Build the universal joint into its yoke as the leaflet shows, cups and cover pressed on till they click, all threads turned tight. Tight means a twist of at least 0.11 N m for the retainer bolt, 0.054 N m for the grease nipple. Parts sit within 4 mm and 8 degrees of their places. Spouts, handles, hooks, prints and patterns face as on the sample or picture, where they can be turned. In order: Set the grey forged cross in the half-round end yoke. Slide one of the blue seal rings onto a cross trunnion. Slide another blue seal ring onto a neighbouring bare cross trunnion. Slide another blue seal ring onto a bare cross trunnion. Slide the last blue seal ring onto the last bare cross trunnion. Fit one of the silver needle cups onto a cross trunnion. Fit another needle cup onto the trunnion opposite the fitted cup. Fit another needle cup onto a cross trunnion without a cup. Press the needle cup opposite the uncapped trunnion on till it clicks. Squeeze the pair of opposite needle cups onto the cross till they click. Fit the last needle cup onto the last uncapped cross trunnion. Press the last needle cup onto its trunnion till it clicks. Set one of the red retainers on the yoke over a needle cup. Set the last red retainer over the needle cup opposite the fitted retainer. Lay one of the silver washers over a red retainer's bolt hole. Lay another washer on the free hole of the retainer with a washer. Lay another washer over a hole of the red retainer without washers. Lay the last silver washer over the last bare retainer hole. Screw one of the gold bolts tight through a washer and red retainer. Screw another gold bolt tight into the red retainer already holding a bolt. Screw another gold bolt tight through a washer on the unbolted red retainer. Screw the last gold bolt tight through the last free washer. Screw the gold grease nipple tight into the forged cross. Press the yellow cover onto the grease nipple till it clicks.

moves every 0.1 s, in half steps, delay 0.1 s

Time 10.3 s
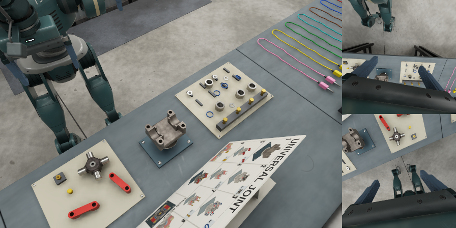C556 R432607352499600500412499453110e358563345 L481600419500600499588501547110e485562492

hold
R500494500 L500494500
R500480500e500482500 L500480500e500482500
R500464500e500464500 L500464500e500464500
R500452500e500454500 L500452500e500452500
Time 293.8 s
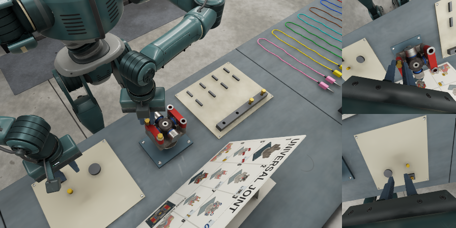C556 R437656307500600500422500437027e363589317 L488646341500600500600500504024e531595402

hold
L502500500500478500500
L500500500500442500500
L500500500498414500500
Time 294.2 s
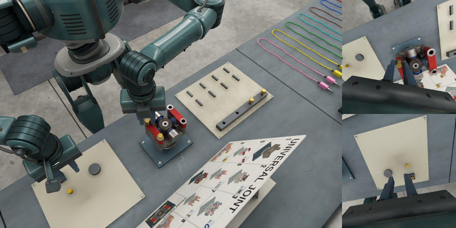C556 R437656307500600500422500437027e363589317 L488646341500600500597500522022e531595402

L500500500498404500500
L500500500498402500500
L500500500498402500500
L500500500498424500500
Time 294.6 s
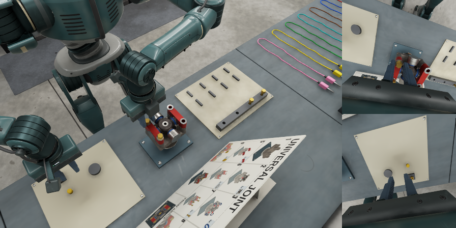C556 R437656307500600500422500437027e363589317 L488646341500600500561500579022e531595402

L500500500500460500500
L500500500500488500489
hold
hold
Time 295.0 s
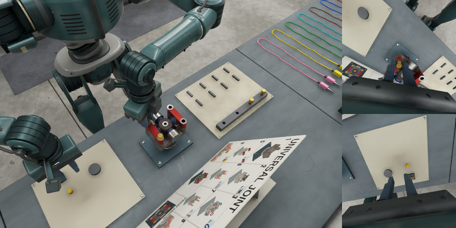C556 R437656307500600500422500437027e363589317 L488646341500600500546500589016e531595402

hold
L500500500500526500500
L500500500502572500500
L500500500502606500500
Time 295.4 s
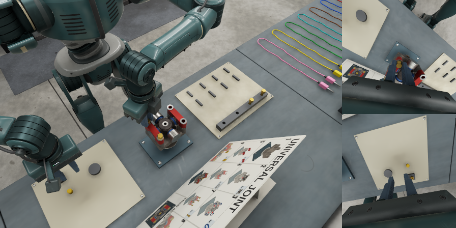C556 R437656307500600500422500437027e363589317 L488646341500600500564500577015e531595402

L500500500502616500500
L500500500502598500500
L500500500502566500500
L500500500502540500500
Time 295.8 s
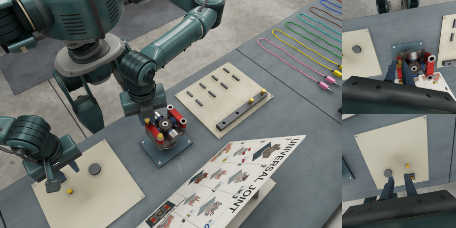C556 R437656307500600500422500437027e363589317 L488646341500600500598500521016e531595402

L500500500500530498500
L500500500500524498500
hold
hold
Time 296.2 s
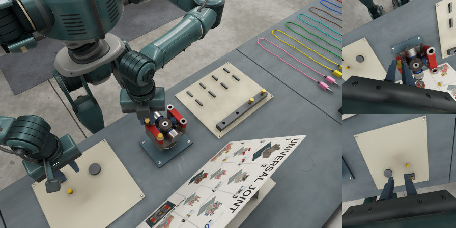C556 R437656307500600500422500437027e363589317 L488646341501600500600499504016e531595402

hold
L500500500500500500510
L500500500500494500506
L500500500500460500500
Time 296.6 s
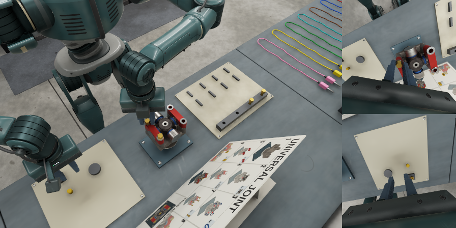C556 R437656307500600500422500437027e363589317 L488646341501600500600499506024e531595402

L502500500498424500500
L500500500498406500500
L500500500498404500500
L500500500498402500500
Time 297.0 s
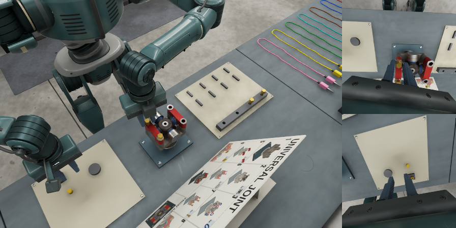C556 R437656307500600500422500437027e363589317 L488646341501600500579499561022e531595402

L500500500498408500500
L500500500498442500500
L500500500500478500489
L500500500500496500500
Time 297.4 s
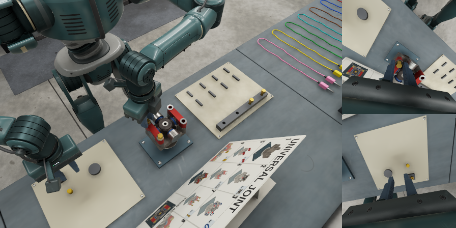C556 R437656307500600500422500437027e363589317 L488646341501600500546500589019e531595402

hold
hold
L500500500500508500500
L500500500500548500500
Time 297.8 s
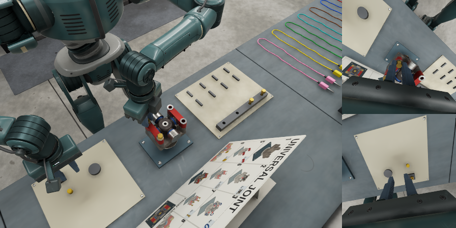C556 R437656307500600500422500437027e363589317 L488646341501600500548500588016e531595402

L500500500502590500500
L500500500502612500500
L500500500504612500500
L500500500502584500500
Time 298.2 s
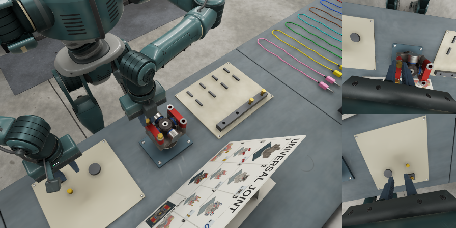C556 R437656307500600500422500437027e363589317 L488646341500600500593500536016e531595402

L500500500502552500500
L500500500500532500500
L500500500500526500500
L500500500500516500500
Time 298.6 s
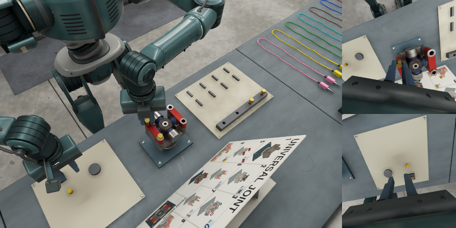C556 R437656307500600500422500437027e363589317 L488646341500600500600500508016e531595402

hold
hold
L500500500500500500510
L502500500500494500506
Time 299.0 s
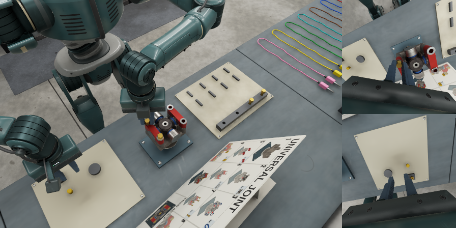C556 R437656307500600500422500437027e363589317 L488646341500600500600500505020e531595402

L502500502500462500500
L500500502500426498500
L498500500500406498500
L500500498498404500500
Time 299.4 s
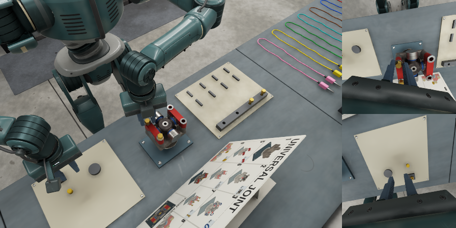C556 R437656307500600500422500437027e363589317 L488646341501600501589499546022e531595402

L500500500498402500500
L500500500498408500500
L500500500498440500500
L500500500498476500489
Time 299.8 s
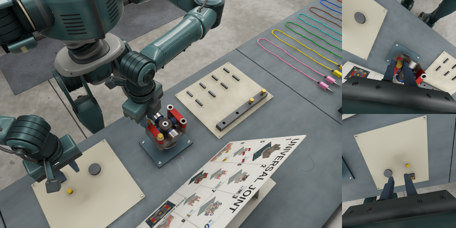C556 R437656307500600500422500437027e363589317 L488646341500600500547500588022e531595402

hold
L500500500
hold
L500500500500510500500
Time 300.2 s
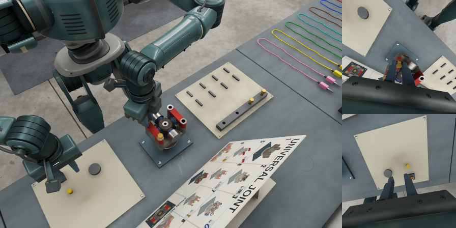C556 R437656307500600500422500437027e363589317 L488646341501600500546500589016e531595402

L500500500502548500500
L500500500502590500500
L500500500502614500500
L500500500502612500500
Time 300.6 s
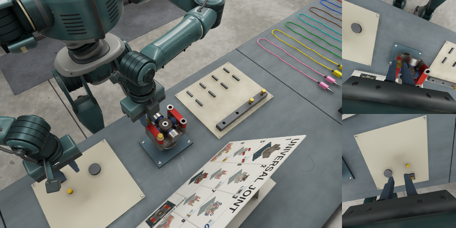C556 R437656307500600500422500437027e363589317 L488646341500600500584500554015e531595402

L500500500502582500500
L500500500502550500494
L500500500502534500500
L500500500500528500500
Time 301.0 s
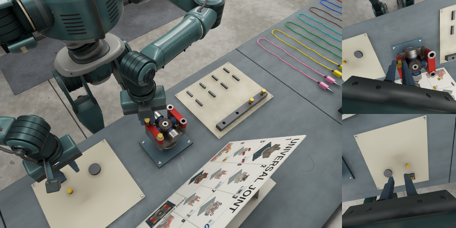C556 R437656307500600500422500437027e363589317 L488646341500600500599500512016e531595402

L500500500500516500500
L502500500500506498500
hold
hold
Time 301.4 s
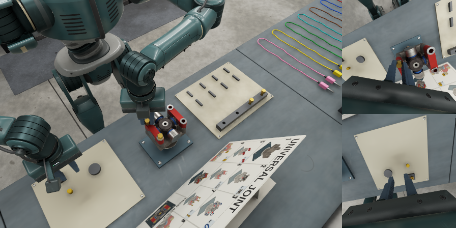C556 R436656307500600500422500437027e363589317 L488646341500600500600500504016e531595402

hold
hold
L500500500500500500510
L500500500500500500506
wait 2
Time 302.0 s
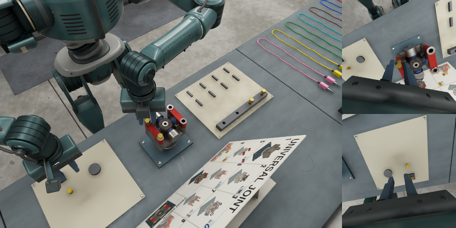C556 R437656307500600500422500437027e363589317 L488646341500600500600500504025e531595402

L500500500500478500500
L500500500500442500500
L500500500498414500500
L498500500498404500500
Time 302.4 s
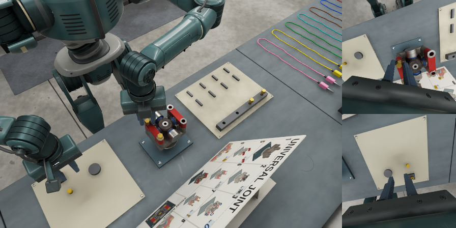C556 R437656307500600500422500437027e363589317 L488646341500600500595500530022e531595402

L500500500498402500500
L500500500498402500500
L500500500498422500500
L500500500500460500500
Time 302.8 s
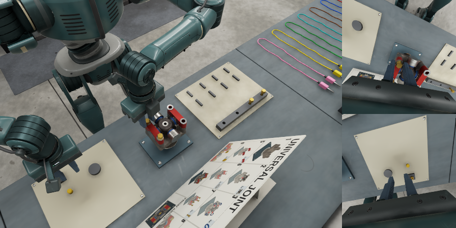C556 R437656307500600500422500437027e363589317 L488646341500600500555500584022e531595402

L500500500500488500489
L500500500500500500500
hold
hold
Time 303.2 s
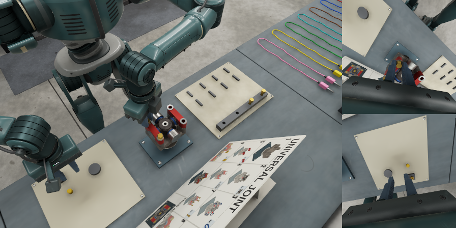C556 R437656307500600500422500437027e363589317 L488646341500600500546500589016e531595402

L500500500500526500500
L500500500502570500500
L500500500502604500500
L500500500502616500500
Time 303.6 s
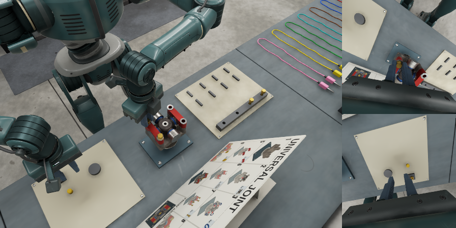C556 R437656307500600500422500437027e363589317 L488646341500600500571500570015e531595402

L500500500502600500500
L500500500502568500500
L500500500502540500500
L500500500500530500500
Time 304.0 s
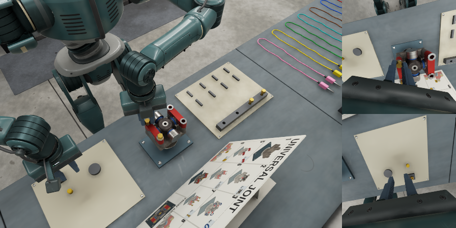C556 R437656307500600500422500437027e363589317 L488646341500600500599500517016e531595402

L500500500500522500500
hold
hold
hold
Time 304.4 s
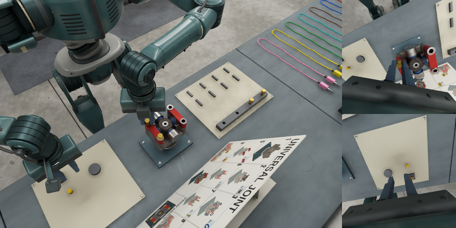C556 R437656307500600500422500437027e363589317 L488646341500600500600500505016e531595402

L500500500500500498510
L500500500500494498506
L500500500500462500500
L500500500498426500500
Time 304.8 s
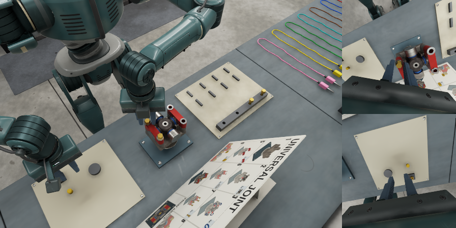C556 R437656307500600500422500437027e363589317 L488646341501600500600499509022e531595402

L500500500498406500500
L500500500498404500500
L500500500498402500500
L500500500498408500500
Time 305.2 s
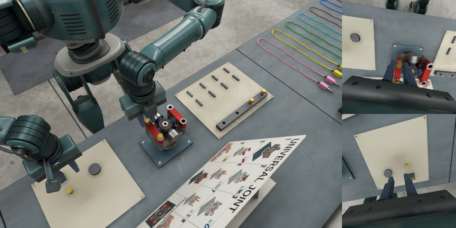C556 R437656307500600500422500437027e363589317 L488646341501600500574500567022e531595402

L500500500500442500500
L500500500500478500489
L500500500500496500500
hold
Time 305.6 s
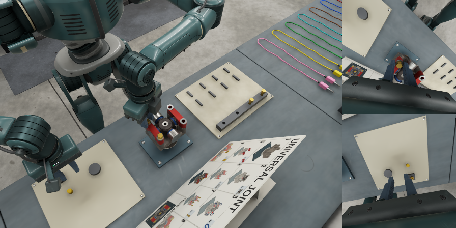C556 R437656307500600500422500437027e363589317 L488646341501600501546499589017e531595402

hold
L500500500500508500500
L500500500500548500500
L500500500502590500500
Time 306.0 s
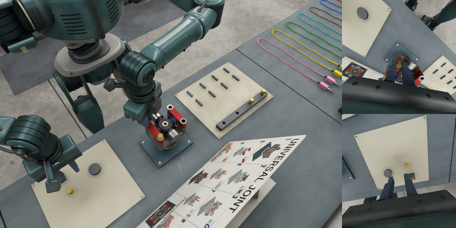C556 R437656307500600500422500437027e363589317 L488646341501600500550499586016e531595402

L500500500502614500500
L500502500502612500500
L500502500502582500500
L500500500502550500494
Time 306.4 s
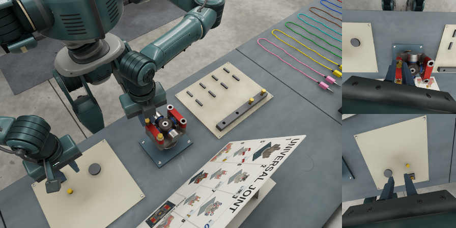C556 R437656307500600500422500437027e363589317 L488646341501600500596500528016e531595402

L500500500502532500500
L500500500500528500500
L500500500500518500500
hold
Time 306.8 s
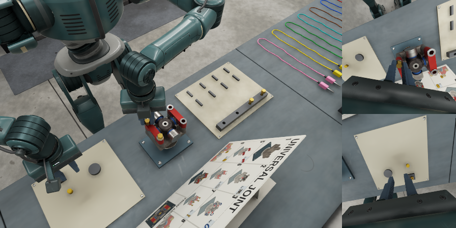C556 R437656307500600500422500437027e363589317 L488646341500600500600500505016e531595402

hold
hold
hold
L500500500500500498510
L500500500500500498506
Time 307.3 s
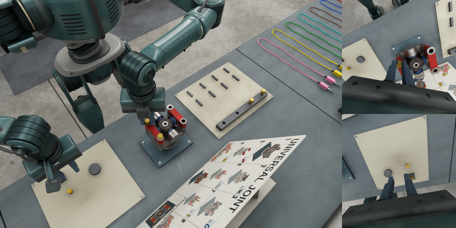C556 R437656307500600500422500437027e363589317 L488646341500600500600500504020e531595402

hold
hold
L500500500500478500500
L500500500498442500500
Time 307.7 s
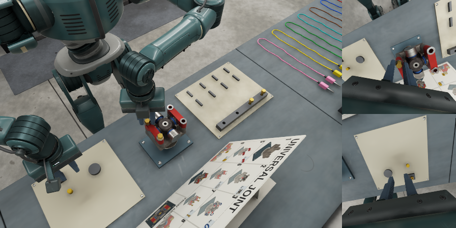C556 R437656307500600500422500437027e363589317 L488646341501600500600499509022e531595402

L500500500498414500500
L500500500498404500500
L500500500498402500500
L500500500498402500500
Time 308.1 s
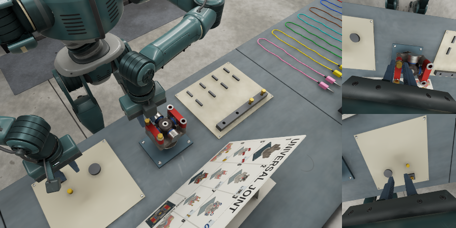C556 R437656307500600500422500437027e363589317 L488646341501600500574499568022e531595402

L500500500498424500500
L500500500500460502500
L500500500500488502489
hold
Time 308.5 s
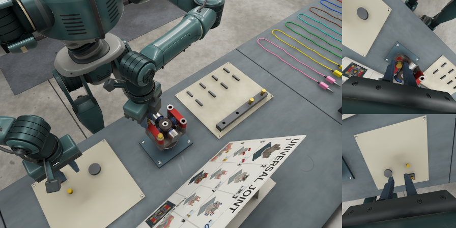C556 R437656307500600500422500437027e363589317 L488646341500600500546500589018e531595402

hold
hold
L500500500500526500500
L500500500500572500500
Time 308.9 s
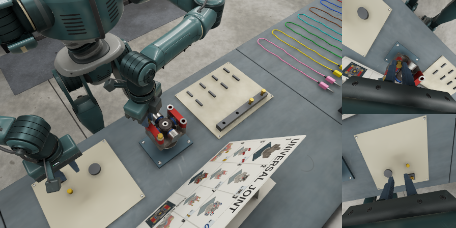C556 R437656307500600500422500437027e363589317 L488646341500600500551500586016e531595402

L500502500502606500500
L500502500502616498500
L498502500502598498500
L500500500502566500500
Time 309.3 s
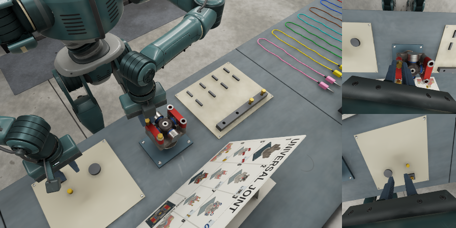C556 R437656307500600500422500437027e363589317 L488646341501600500595499530016e531595402

L500500500502542500500
L500500500500530500500
L500500500500522500500
hold
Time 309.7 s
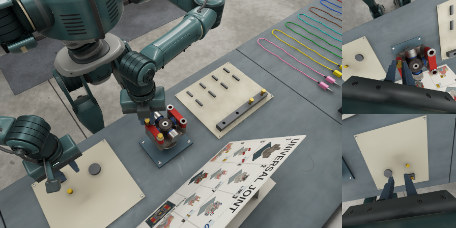C556 R437656307500600500422500437027e363589317 L488646341500600500600500506016e531595402

hold
hold
L500500500500500498510
L500500500500500498506
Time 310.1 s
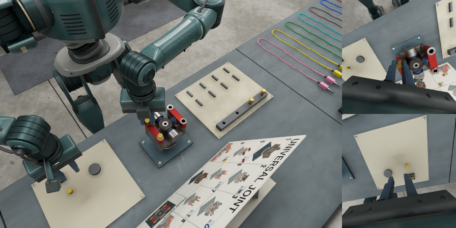C556 R437656307500600500422500437027e363589317 L488646341501600500600499505022e531595402

hold
hold
L500500500500480500500
L500500500498442500500
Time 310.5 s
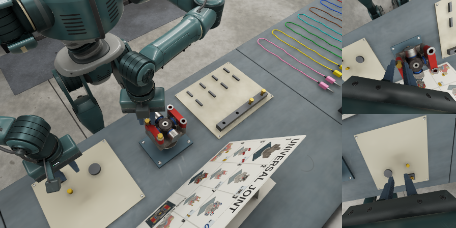C556 R437656307500600500422500437027e363589317 L488646341501600500600499509022e531595402

L500500500498414500500
L500500500498404500500
L500500500498404502500
L500500500498402502500
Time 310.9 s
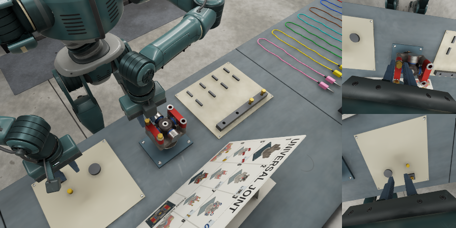C556 R437656307500600500422500437027e363589317 L488646341501600500574499567022e531595402

L500500500498422500500
L500500500500460500500
L500500500500490500489
L500500500
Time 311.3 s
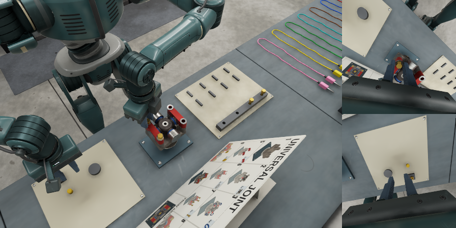C556 R437656307500600500422500437027e363589317 L488646341500600500546499589017e531595402

hold
hold
L500500500500526500500
L500500500502570500500
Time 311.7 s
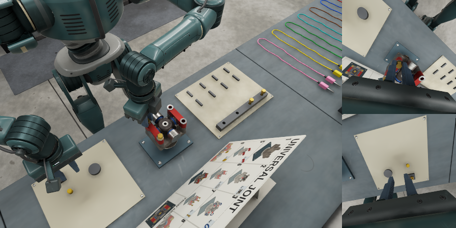C556 R437656307500600500422500437027e363589317 L488646341500600500551500586016e531595402

L500500500502604500500
L500500500502616500500
L500500500502600500500
L500500500502568500500
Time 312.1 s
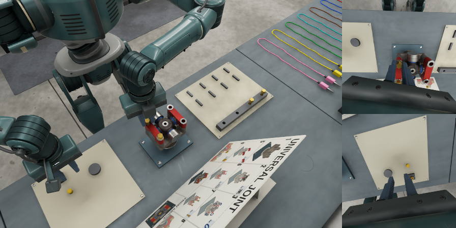C556 R437656307500600500422500437027e363589317 L488646341500600500596500530016e531595402

L500500500502540500500
L500500500500530500500
L500500500500522498500
hold
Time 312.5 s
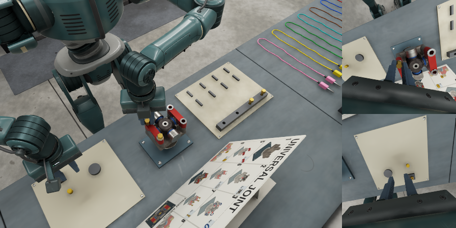C556 R437656307500600500422500437027e363589317 L488646341500600500600500506016e531595402

hold
L500500500500500500510
L498500500500494500506
L498500500500462500500
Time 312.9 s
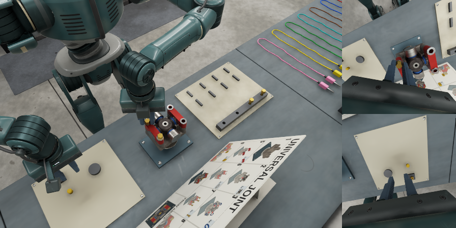C556 R437656307500600500422500437027e363589317 L488646341501600500600499506024e531595402

L500500500498426500500
L502500500498406500500
L500500500498402500500
L500500500498402500500
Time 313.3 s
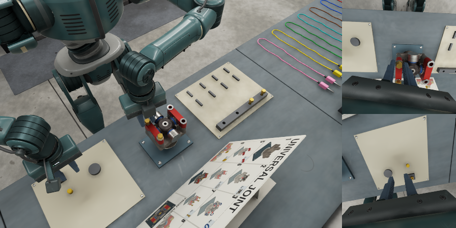C556 R437656307500600500422500437027e363589317 L488646341501600500579499561022e531595402

L500500500498410500500
L500500500500442500500
L500500500500476500489
hold
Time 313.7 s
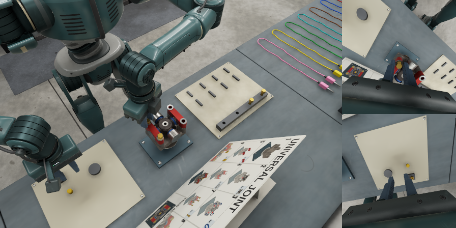C556 R437656307500600500422500437027e363589317 L488646341501600501546499589018e531595402

hold
hold
L500500498500508500500
L500500498500548500495
